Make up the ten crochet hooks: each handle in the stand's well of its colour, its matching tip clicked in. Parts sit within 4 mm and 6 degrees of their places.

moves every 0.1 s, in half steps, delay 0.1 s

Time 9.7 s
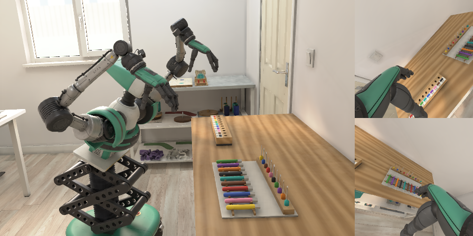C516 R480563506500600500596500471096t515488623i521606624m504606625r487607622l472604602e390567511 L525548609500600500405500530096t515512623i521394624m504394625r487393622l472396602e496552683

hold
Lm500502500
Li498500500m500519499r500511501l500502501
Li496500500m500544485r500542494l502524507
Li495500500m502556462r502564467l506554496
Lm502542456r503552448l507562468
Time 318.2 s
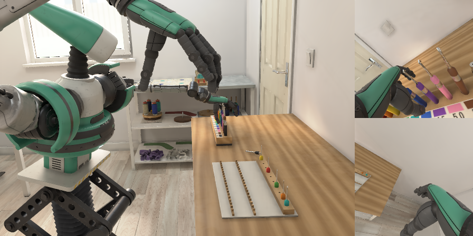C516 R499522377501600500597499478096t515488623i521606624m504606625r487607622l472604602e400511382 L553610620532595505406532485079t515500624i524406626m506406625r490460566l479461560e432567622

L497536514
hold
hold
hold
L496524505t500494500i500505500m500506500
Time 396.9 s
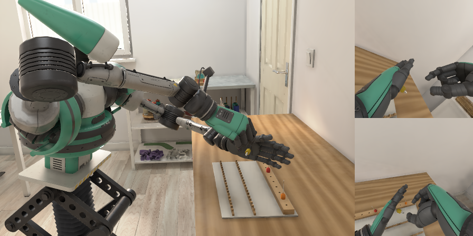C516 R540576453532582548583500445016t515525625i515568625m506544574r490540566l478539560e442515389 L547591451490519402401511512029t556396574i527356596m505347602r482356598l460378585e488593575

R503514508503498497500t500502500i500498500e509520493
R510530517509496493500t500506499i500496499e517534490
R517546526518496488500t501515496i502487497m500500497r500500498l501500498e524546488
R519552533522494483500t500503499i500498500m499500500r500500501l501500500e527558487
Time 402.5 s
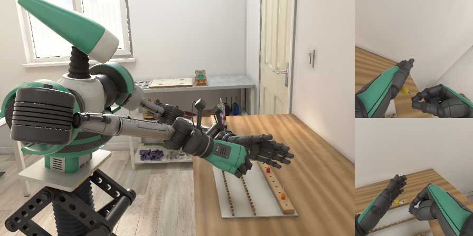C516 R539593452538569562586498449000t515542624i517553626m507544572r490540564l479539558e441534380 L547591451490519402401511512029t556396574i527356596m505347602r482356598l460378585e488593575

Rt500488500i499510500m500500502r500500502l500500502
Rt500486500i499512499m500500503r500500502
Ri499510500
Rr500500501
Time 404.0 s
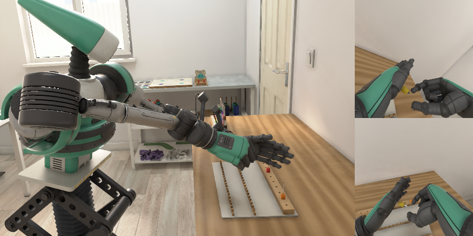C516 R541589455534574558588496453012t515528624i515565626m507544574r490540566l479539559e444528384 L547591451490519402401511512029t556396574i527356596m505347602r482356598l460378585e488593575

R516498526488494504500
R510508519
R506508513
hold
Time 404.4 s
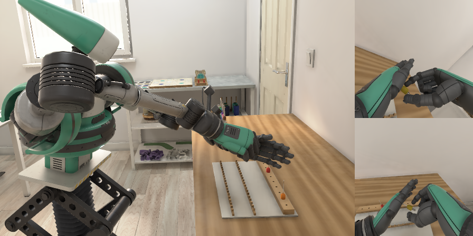C516 R544588460530579553590495458012t515528624i515565626m507544574r490540566l479539559e450522391 L547591451490519402401511512029t556396574i527356596m505347602r482356598l460378585e488593575

R501500503500498500500
hold
hold
hold
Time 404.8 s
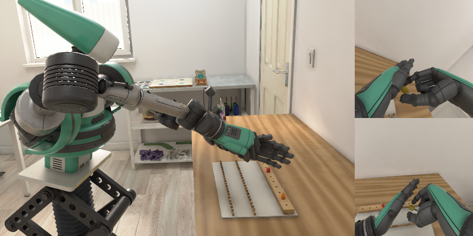C516 R545589462529579553591495458012t515528624i515565626m507544574r490540566l479539559e451522391 L547591451490519402401511512029t556396574i527356596m505347602r482356598l460378585e488593575

hold
R499500502
R500500504
hold
R501498503
hold
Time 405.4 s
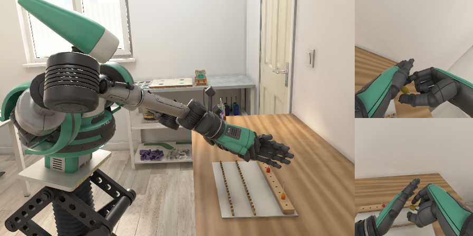C516 R545589462529579553591495458012t515528624i515565626m507544574r490540566l479539559e451522392 L547591451490519402401511512029t556396574i527356596m505347602r482356598l460378585e488593575

hold
Rt500504500i500497500
Rt500506500i500495500
Ri500494500
Rt500505500i501494500
Rt500504500i501494500
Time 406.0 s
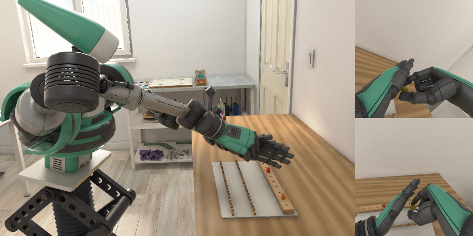C516 R545589462529579553591495458005t515532624i515561626m507544574r490540566l479539559e451522392 L547591451490519402401511512029t556396574i527356596m505347602r482356598l460378585e488593575

Rt500502500i500497500
Rt501509497i502490496m500500499r500500499
Rt502518493i503481492m500500497r500500497l500500497
Rt503525489i505475488l501500497
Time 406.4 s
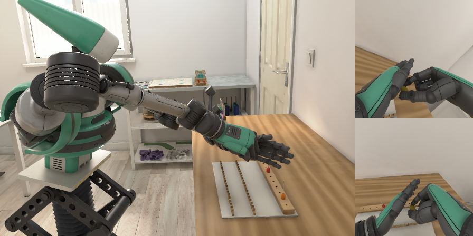C516 R545589462529579553591495458003t515534625i516559626m507544574r490540566l479539559e451522392 L547591451490519402401511512029t556396574i527356596m505347602r482356598l460378585e488593575

Rm500500497r500500497
Rt502524490i505475489m500500497r500500497l501501498
Rm500500497l500500498
Rm500500497r500500497l500500498
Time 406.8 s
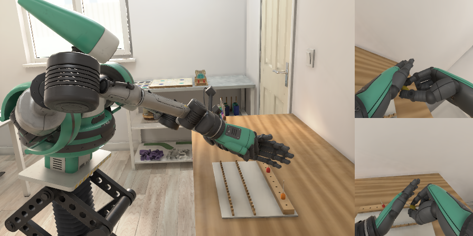C516 R545589462529579553591495458000t516536624i516557625m507544571r490540562l479539556e451522392 L547591451490519402401511512029t556396574i527356596m505347602r482356598l460378585e488593575

R499500497m500500497r500500497l500500498
R498500495
R496502494m500500497r500501497l500501498
R496502494
R496502494i505475488m500500497l500501498
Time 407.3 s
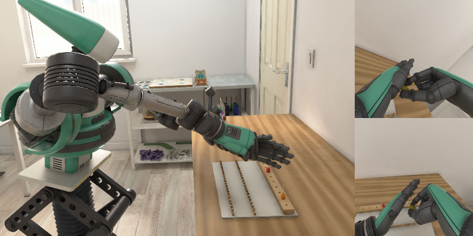C516 R545589462529579554591495458000t516536624i516557626m507544566r490540558l479540553e451523391 L546591451490519402401511512029t556396574i527356596m505347602r482356598l460378585e488593575

R497502492
R497502492m500501498r499501499l500501499
R496502490
R496502490
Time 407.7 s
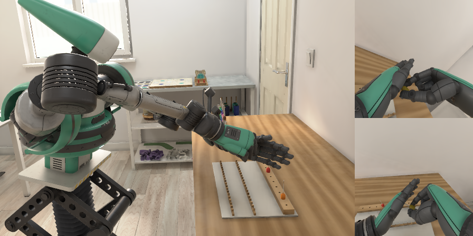C516 R545589461529579554591495458000t516536624i516557625m507544564r490541557l478541551e450523391 L546591450490519402401511512029t556396574i527356596m505347602r482356598l460378585e487594574

R496504488r500502499
R496504488
R496504488
Rt501515494i503485493
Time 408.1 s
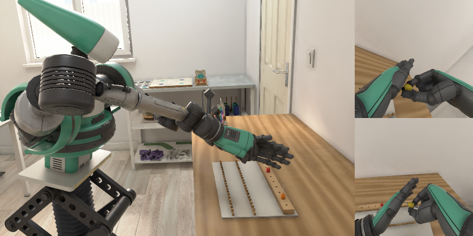C516 R544590459529579553591495458000t517542622i517550623m507545563r490543556l478542551e449523390 L547591451490519402401511512029t556396574i527356596m505347602r482356598l460378585e487594574

Rt501507498i501493497m500500499
Rt501492503i499504503m499498511r500497511l501497509
Ri499504503
Ri499502502
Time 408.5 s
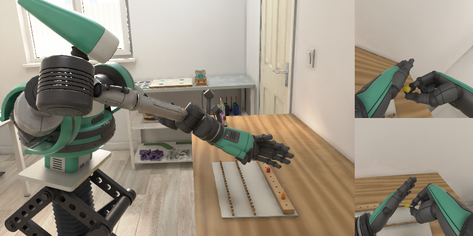C516 R544590459529579553591495458000t512542622i517549623m507545563r490543556l478541551e449523389 L547591451490519402401511512029t556396574i527356596m505347602r482356598l460378585e488593575

Rt501504499i500498499r500500502
Rt502513496i502490496m500500498r500500497l500501498
Rt502514496i502490496m500500497l501500497
Rt501511497r500500498l501500498
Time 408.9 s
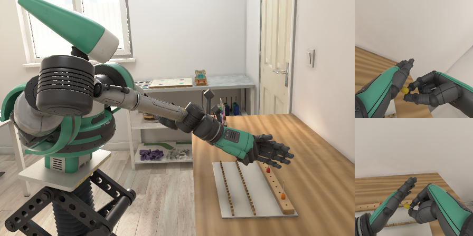C516 R544590459529579553591495458000t515539624i517551625m506543573r490540565l479539559e449523390 L547591451490519402401511512029t556396574i527356596m505347602r482356598l460378585e488593575

Rt500504499i500497499l501500500
Rt501495500i499506500m500500502r500500502l500500501
Rt501489501i498512501m500500503l500500502
Rt501489501i498512501r500500502
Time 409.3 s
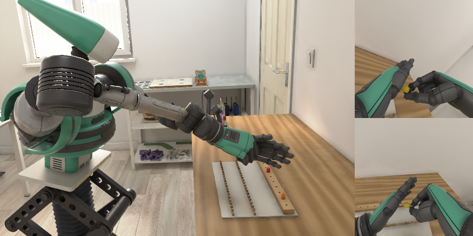C516 R544590459529579553591495458000t514541623i517552625m506543571r490540564l479539558e449523390 L547591451490519402401511512029t556396574i527356596m505347602r482356598l460378585e488593575

Rt500491501
Rt500496500r500500501
Rt500499500
Ri500501500
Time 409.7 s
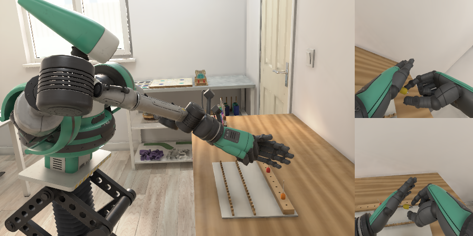C516 R544590459529579553591495458009t515529624i515563626m506543574r490540566l479539559e449523390 L547591451490519402401511512029t556396574i527356596m505347602r482356598l460378585e488593575

R496498494
R493496486
R485494473
R482492465
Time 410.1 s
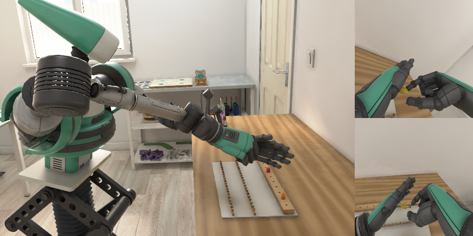C516 R543590458529579553591495458009t515530624i515563626m506543574r490540566l479539559e448523389 L547591451490519402401511512029t556396574i527356596m505347602r482356598l460378585e488593575

R482490463 Lt499500501
R484494470
R490496483
Lt499500500
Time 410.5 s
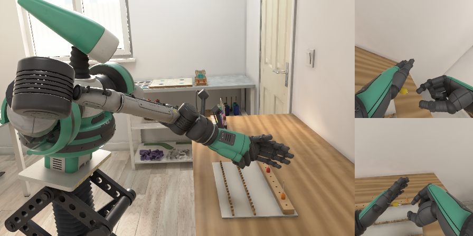C516 R539588450529579553591495458009t515530624i515563626m506543574r490540566l479539559e441523384 L547591451490519402401511513030t556396575i527356596m505347602r482356598l460378585e488593575

Lt501500500
Lt500500499
hold
Rt500496501i500507501m500500504
Rt500483502i500521502m499501520 Lt499499500
